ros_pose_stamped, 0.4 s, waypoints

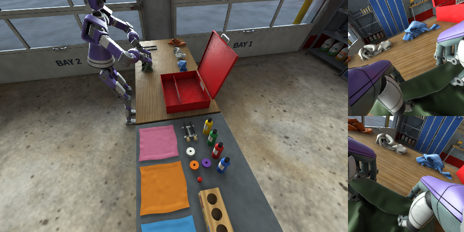R 382 -65 880, 0 22 -98, 100 -1 0, 13, tips 17 28 122, 17 66 125, 6 45 63, -10 43 55. L 384 43 879, 0 -22 -98, -100 0 -1, 15, tips 16 -26 123, 16 -67 124, 6 -45 62, -10 -43 55. Base. Camera 408 -1524 1734, 10 64 -76, 98 -18 -2
right_pose: {position: {x: 0.3820, y: -0.0651, z: 0.8799}, orientation: {x: -0.705, y: -0.701, z: -0.078, w: 0.077}}
right_gripper: {position: 0.0125}
right_thumb: {thumb_x: 0.0169, thumb_y: 0.0280, thumb_z: 0.1221}
right_index: {index_x: 0.0168, index_y: 0.0660, index_z: 0.1245}
right_middle: {middle_x: 0.0064, middle_y: 0.0450, middle_z: 0.0633}
right_ring: {ring_x: -0.0102, ring_y: 0.0430, ring_z: 0.0555}
left_pose: {position: {x: 0.3841, y: 0.0431, z: 0.8793}, orientation: {x: 0.701, y: -0.704, z: 0.080, w: 0.076}}
left_gripper: {position: 0.0145}
left_thumb: {thumb_x: 0.0161, thumb_y: -0.0264, thumb_z: 0.1228}
left_index: {index_x: 0.0162, index_y: -0.0670, index_z: 0.1244}
left_middle: {middle_x: 0.0063, middle_y: -0.0448, middle_z: 0.0624}
left_ring: {ring_x: -0.0100, ring_y: -0.0428, ring_z: 0.0552}
base: {forward: 0.0000, left: 0.0000, turn_left: 0.000}

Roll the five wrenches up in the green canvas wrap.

right_pose: {position: {x: 0.3813, y: -0.0654, z: 0.8831}, orientation: {x: -0.705, y: -0.701, z: -0.077, w: 0.078}}
right_gripper: {position: 0.0000}
right_thumb: {thumb_x: 0.0179, thumb_y: 0.0392, thumb_z: 0.1189}
right_index: {index_x: 0.0179, index_y: 0.0547, index_z: 0.1214}
right_middle: {middle_x: 0.0064, middle_y: 0.0447, middle_z: 0.0631}
right_ring: {ring_x: -0.0101, ring_y: 0.0423, ring_z: 0.0563}
left_pose: {position: {x: 0.3841, y: 0.0432, z: 0.8837}, orientation: {x: 0.701, y: -0.704, z: 0.078, w: 0.079}}
left_gripper: {position: 0.0000}
left_thumb: {thumb_x: 0.0174, thumb_y: -0.0400, thumb_z: 0.1192}
left_index: {index_x: 0.0176, index_y: -0.0542, index_z: 0.1207}
left_middle: {middle_x: 0.0063, middle_y: -0.0448, middle_z: 0.0623}
left_ring: {ring_x: -0.0100, ring_y: -0.0420, ring_z: 0.0561}
base: {forward: -0.0003, left: 0.0004, turn_left: 0.000}
